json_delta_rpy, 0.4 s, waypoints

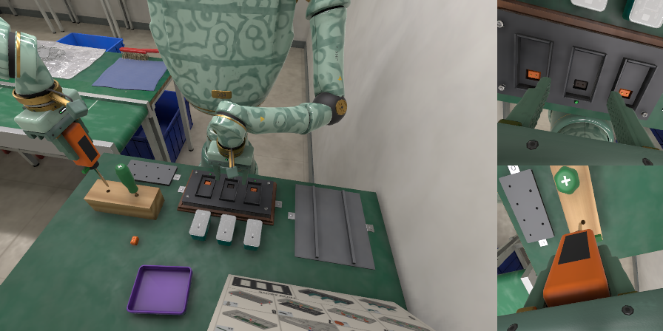R 375 -307 245, 0 0 -100, 99 -14 0, 42. L 342 40 110, -1 0 -100, -13 -99 0, 66. Base. Camera 736 70 636, -64 3 -76, -2 100 5

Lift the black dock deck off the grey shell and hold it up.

{"right": {"position": {"x": 5.5, "y": -4.1, "z": 1.3}, "rotation": {"roll": -0.3, "pitch": -0.4, "yaw": 1.5}, "grip": 0.29}, "left": {"position": {"x": -3.9, "y": -5.8, "z": 0.1}, "rotation": {"roll": -0.2, "pitch": 0.3, "yaw": -0.1}}, "base": {"forward": 0.3, "left": 0.0, "turn_left": 0.0}}
